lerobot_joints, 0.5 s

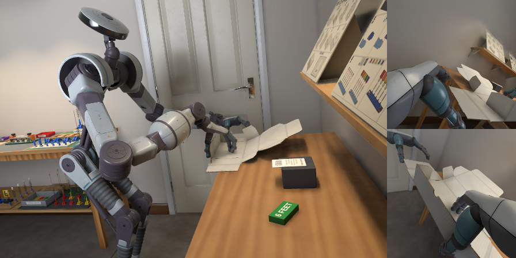R joints 64 41 -56 121 37 -71 34, 616 -39 22, -2 4 -100, 85 53 0, 99, tips 21 -2 153, 30 118 155, 6 117 153. L joints 22 50 -7 91 139 -38 -36, 661 361 14, 20 -90 -40, -94 -6 -33, 119, tips 21 14 152, 30 -130 153, 6 -131 155. Torso joints 448. Base. Camera 872 -1488 495, -24 94 -23, 97 22 -13
{"right_j1.pos": 63.7, "right_j2.pos": 41.0, "right_j3.pos": -55.8, "right_j4.pos": 120.9, "right_j5.pos": 36.8, "right_j6.pos": -70.7, "right_j7.pos": 33.8, "right_grip.pos": 83, "right_thumb_x.pos": 21.3, "right_thumb_y.pos": -2.1, "right_thumb_z.pos": 153.1, "right_index_x.pos": 30.2, "right_index_y.pos": 117.7, "right_index_z.pos": 155.0, "right_middle_x.pos": 6.3, "right_middle_y.pos": 116.9, "right_middle_z.pos": 152.6, "left_j1.pos": 22.1, "left_j2.pos": 49.5, "left_j3.pos": -6.7, "left_j4.pos": 90.9, "left_j5.pos": 139.2, "left_j6.pos": -37.5, "left_j7.pos": -36.1, "left_grip.pos": 100, "left_thumb_x.pos": 21.0, "left_thumb_y.pos": 14.0, "left_thumb_z.pos": 151.7, "left_index_x.pos": 29.7, "left_index_y.pos": -130.1, "left_index_z.pos": 153.3, "left_middle_x.pos": 5.7, "left_middle_y.pos": -130.6, "left_middle_z.pos": 154.8, "t1.pos": 447.9, "forward.pos": 0.0, "left.pos": 0.0, "turn_left.pos": 0.0}

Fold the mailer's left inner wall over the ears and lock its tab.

{"right_j1.pos": 64.2, "right_j2.pos": 40.3, "right_j3.pos": -56.3, "right_j4.pos": 119.0, "right_j5.pos": 39.2, "right_j6.pos": -71.8, "right_j7.pos": 33.1, "right_grip.pos": 82, "right_thumb_x.pos": 21.7, "right_thumb_y.pos": -0.7, "right_thumb_z.pos": 153.4, "right_index_x.pos": 30.1, "right_index_y.pos": 117.3, "right_index_z.pos": 155.0, "right_middle_x.pos": 6.1, "right_middle_y.pos": 116.9, "right_middle_z.pos": 154.4, "left_j1.pos": 27.7, "left_j2.pos": 54.9, "left_j3.pos": -15.4, "left_j4.pos": 94.6, "left_j5.pos": 137.4, "left_j6.pos": -32.7, "left_j7.pos": -24.2, "left_grip.pos": 100, "left_thumb_x.pos": 21.0, "left_thumb_y.pos": 14.0, "left_thumb_z.pos": 151.8, "left_index_x.pos": 29.7, "left_index_y.pos": -130.2, "left_index_z.pos": 153.8, "left_middle_x.pos": 5.7, "left_middle_y.pos": -130.8, "left_middle_z.pos": 154.8, "t1.pos": 446.9, "forward.pos": 0.2, "left.pos": -0.1, "turn_left.pos": 0.0}
